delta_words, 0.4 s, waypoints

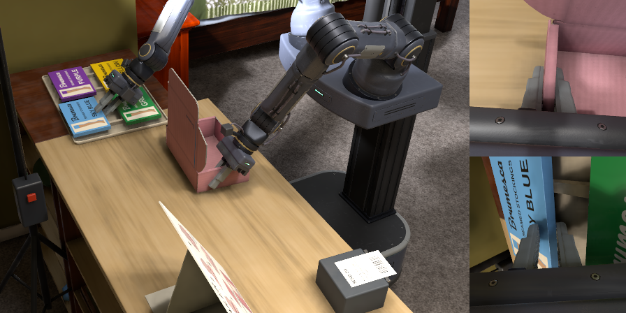R -349 1125 1673, -67 66 -33, 59 75 29, 19. L -11 1127 1361, -60 75 -28, -42 0 91, 9. Base. Camera 1870, 3 61 79, 100 -4 0

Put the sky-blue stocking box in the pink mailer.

R left 1 up 9 near 1 tipright 1 close 2 L right 4 up 26 away 1 tipaway 0 open 19 B500500500
